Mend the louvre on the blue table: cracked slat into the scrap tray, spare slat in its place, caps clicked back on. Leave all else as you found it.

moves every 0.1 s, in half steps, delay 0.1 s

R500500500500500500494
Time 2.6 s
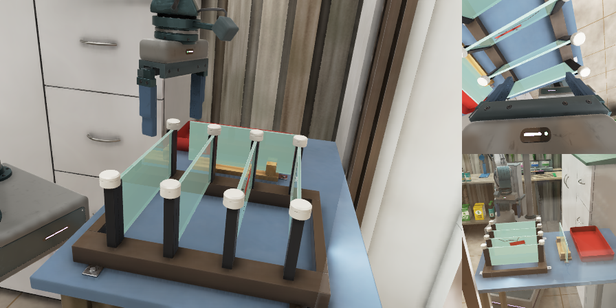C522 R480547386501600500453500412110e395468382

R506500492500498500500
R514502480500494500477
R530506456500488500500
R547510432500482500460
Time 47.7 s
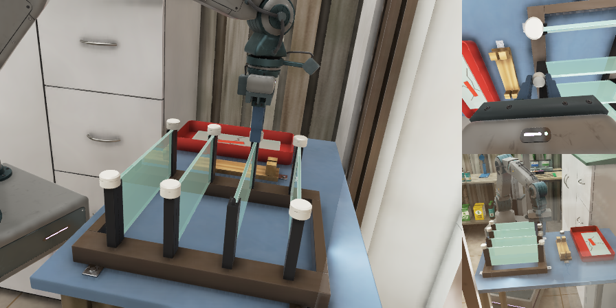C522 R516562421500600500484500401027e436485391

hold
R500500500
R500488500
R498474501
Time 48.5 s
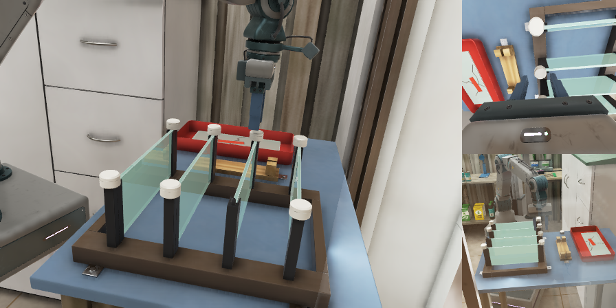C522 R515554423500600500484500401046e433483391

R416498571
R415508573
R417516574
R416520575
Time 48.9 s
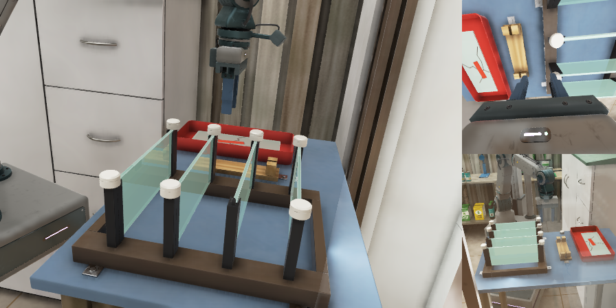C522 R499552436501600500484500401046e423478394

R415524573
R418530570
R420538569
R423548566
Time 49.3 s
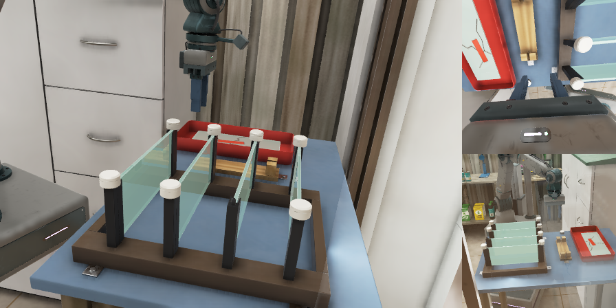C522 R482557451501600500484500401046e416475398

R429562560
R438572553
R453584541
R467586528
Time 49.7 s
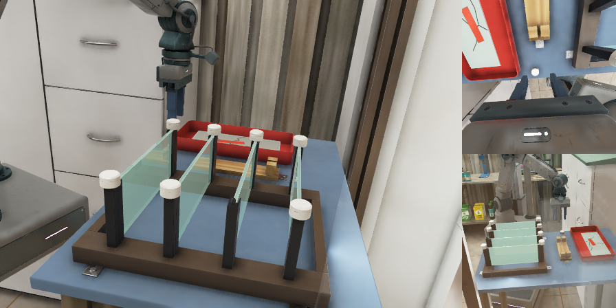C522 R467569463500600500484500401046e414476403

R484570514
R493544504
R498520501
hold
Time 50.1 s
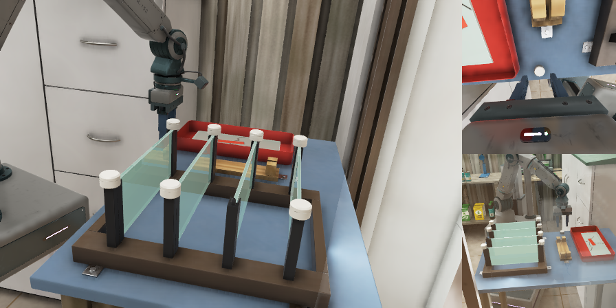C522 R463583467500600500484500401046e418478407

R500500500
hold
R500500500
R500508500
R500520500500500500497
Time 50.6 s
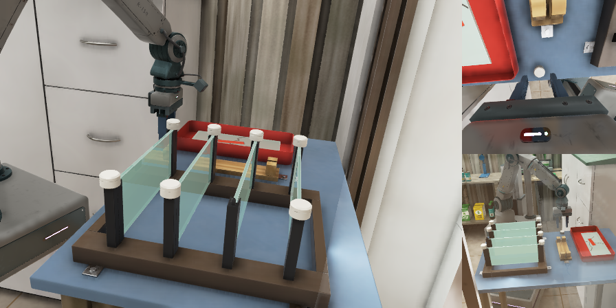C522 R463584467500600500484500401046e419479408

R499538498
R499548498498500501497
R499544498
R500530500
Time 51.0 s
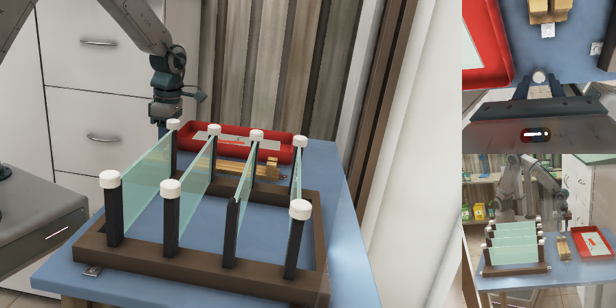C522 R463592467500600499484499401040e422481410

hold
R500504500
hold
R500500500500500500460
hold
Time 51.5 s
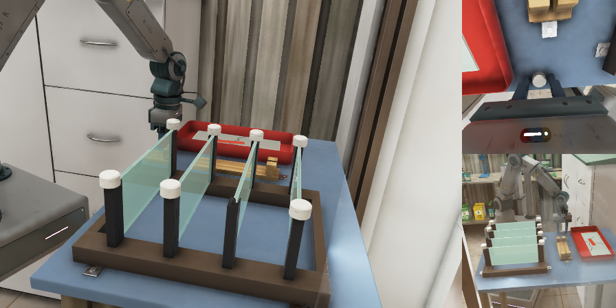C522 R463595467500600499484499401040e423482411

hold
hold
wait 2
R499486498
R499468498
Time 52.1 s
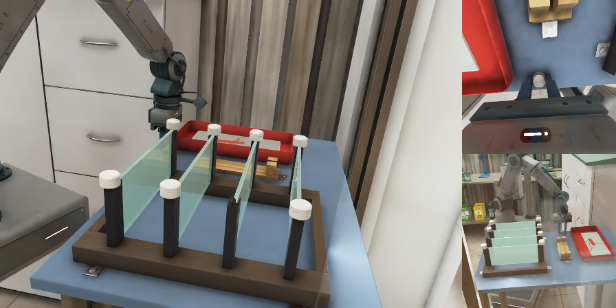C522 R463595467500600499484499401027e423482411

R501438497
R504416492
R507398483
R511394471
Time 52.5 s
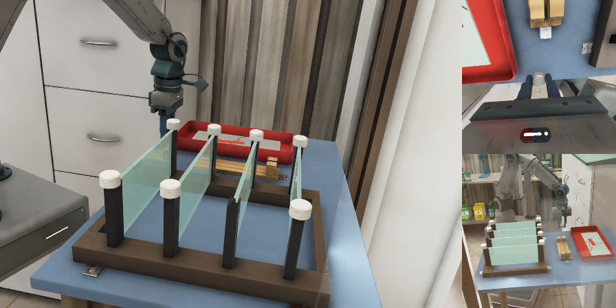C522 R463581466500600500484500401027e419479407

R517398456
R521406444
R525418430
R529428418
